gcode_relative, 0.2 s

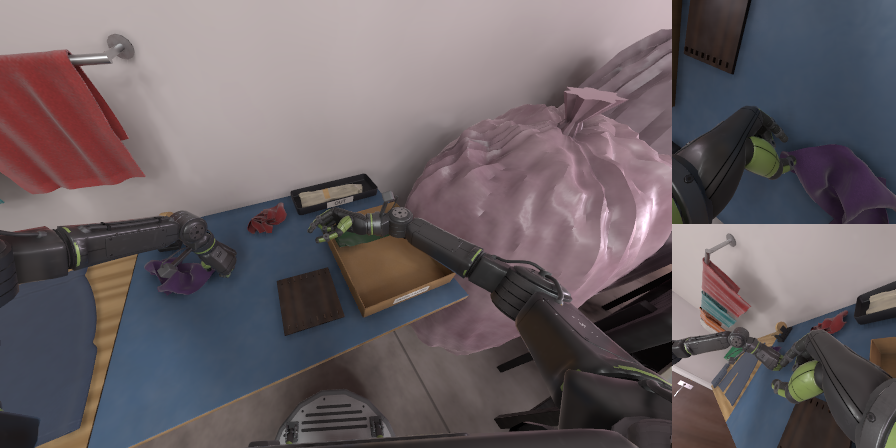R 496 29 980, -52 84 -16, 85 53 -1, 12, tips 15 28 125, 15 66 126, 6 44 74, -10 40 66, -22 39 59. L 500 354 814, 24 53 -81, 18 80 57, 13, tips 15 -27 125, 15 -67 125, 6 -43 74, -10 -40 66, -21 -39 60. Base. Head -3 46. Camera 105 -3 1424, 69 -4 -72, -5 -100 0

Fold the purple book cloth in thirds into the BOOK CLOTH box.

T1 G91 G1 X0.0 Y0.0 Z0.0 A0.0 B0.0 C0.0 S12.4
T2 G91 G1 X1.4 Y5.7 Z-0.2 A0.0 B0.0 C0.0 S13.1
